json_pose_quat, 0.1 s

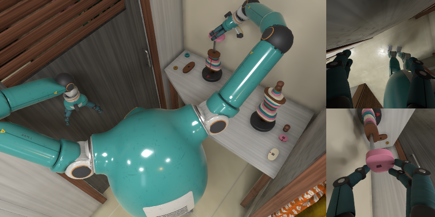R 469 -482 335, 51 33 -79, -44 89 10, 47, tips 0 -33 146, 12 37 147, -12 26 146. L 267 245 277, 6 8 -99, 6 -99 -8, 126, tips 0 75 145, 12 -74 147, -12 -74 147. Base. Camera -395 -12 1113, 56 -8 -82, -30 -95 -10
{"right": {"position": [0.469, -0.482, 0.335], "rotation": [0.299, -0.198, 0.926, 0.116], "gripper": 0.047, "thumb": [0.000, -0.033, 0.146], "index": [0.012, 0.037, 0.147], "middle": [-0.012, 0.026, 0.146]}, "left": {"position": [0.267, 0.245, 0.277], "rotation": [0.040, -0.998, -0.030, -0.030], "gripper": 0.126, "thumb": [0.000, 0.075, 0.145], "index": [0.012, -0.074, 0.147], "middle": [-0.012, -0.074, 0.147]}, "base": [0.000, 0.000, 0.000]}

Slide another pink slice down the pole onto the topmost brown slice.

{"right": {"position": [0.488, -0.482, 0.340], "rotation": [0.298, -0.188, 0.928, 0.118], "gripper": 0.031, "thumb": [0.000, -0.025, 0.145], "index": [0.012, 0.024, 0.145], "middle": [-0.012, 0.025, 0.146]}, "left": {"position": [0.266, 0.245, 0.277]}}
